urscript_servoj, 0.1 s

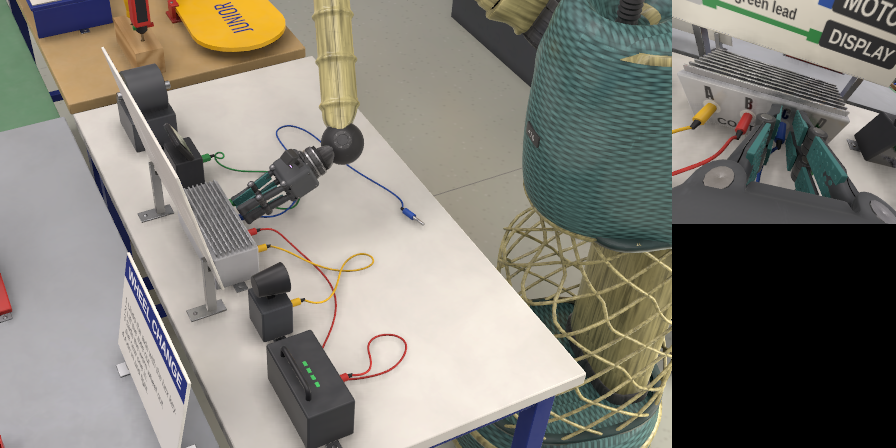R joints 119 23 41 121 14 61 129, 793 -8 62, 89 20 -40, 21 -98 -1, 18. Torso joints 575. Camera 966 1433 1313, -18 -72 -67, -97 23 2
servoj([2.0724, 0.3929, 0.7197, 2.1156, 0.2422, 1.0564, 2.2428])
rq_move(215)
set_torso([0.575])

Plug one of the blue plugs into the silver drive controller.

servoj([2.0732, 0.3927, 0.7190, 2.1157, 0.2457, 1.0580, 2.2420])
rq_move(189)
